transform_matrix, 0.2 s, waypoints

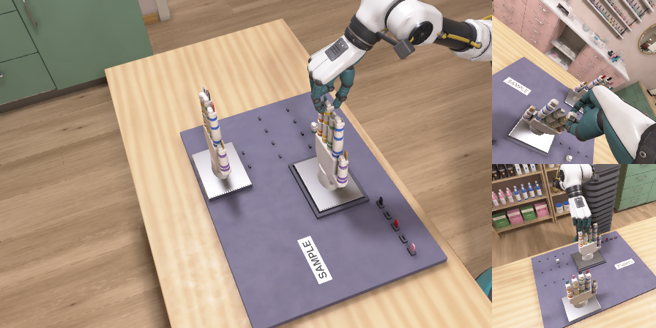R 559 -482 1095, 2 -1 -100, 98 -21 3, 8, tips 15 31 124, 15 64 126, 7 45 63, -10 42 56, -22 41 51. Base. Camera 1007 100 1783, -26 -60 -76, -87 49 -9
matrix: 0.206 0.978 0.024 0.559 0.979 -0.206 -0.008 -0.482 -0.003 0.025 -1.000 1.095; gripper: 0.008; thumb: 0.015 0.031 0.124; index: 0.015 0.064 0.126; middle: 0.007 0.045 0.063; ring: -0.010 0.042 0.056; little: -0.022 0.041 0.051
base: 0.000 0.000 0.000

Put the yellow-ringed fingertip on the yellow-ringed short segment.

matrix: 0.206 0.978 0.026 0.559 0.978 -0.206 -0.009 -0.483 -0.004 0.027 -1.000 1.095; gripper: 0.016; thumb: 0.015 0.025 0.124; index: 0.015 0.068 0.126; middle: 0.007 0.044 0.070; ring: -0.010 0.040 0.062; little: -0.022 0.040 0.054
